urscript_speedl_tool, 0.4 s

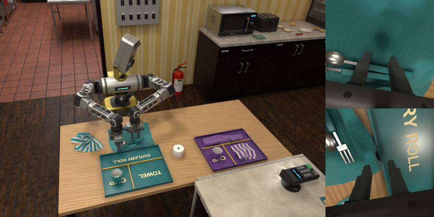R -228 1119 1133, 0 100 0, 29 0 -96, 28. L -135 1161 1273, 0 100 0, 95 0 30, 31. Base. Camera 1178, 2 58 81, 100 -4 0

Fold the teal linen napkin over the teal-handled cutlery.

speedl(in_tool([0.000, 0.000, 0.000, 0.00, 0.00, 0.00]), a=5) # right
rq_move(190) # right
speedl(in_tool([-0.033, 0.000, 0.000, 0.02, -0.01, 0.02]), a=5) # left
rq_move(183) # left
set_base([0.000, 0.000, 0.000])
